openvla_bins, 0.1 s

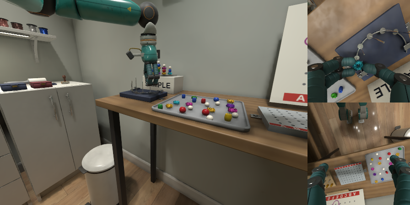R 169 -155 92, 0 96 28, -70 -20 68, 126, tips 0 -75 146, 12 74 147, -12 74 147. L -16 -72 472, 2 92 40, -31 -37 87, 13, tips 0 16 129, 12 -14 131, -12 -14 130. Base. Camera 922, 0 -96 -28

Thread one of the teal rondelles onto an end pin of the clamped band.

128 128 128 128 128 128 255 128 128 128 128 128 128 128 128 128 128 134 130 128 128 128 21 128 128 128 128 128 128 128 128 128 128 128 128
